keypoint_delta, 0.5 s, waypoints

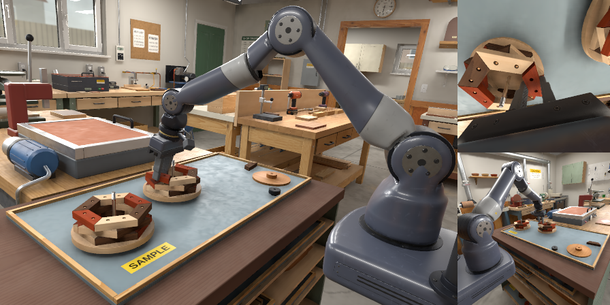R -176 316 853, -22 97 10, -46 -1 -89, 27. Base. Camera 1286, 2 27 96, 100 -7 0

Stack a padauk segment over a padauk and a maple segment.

R500508499487499476512500524 B500500500
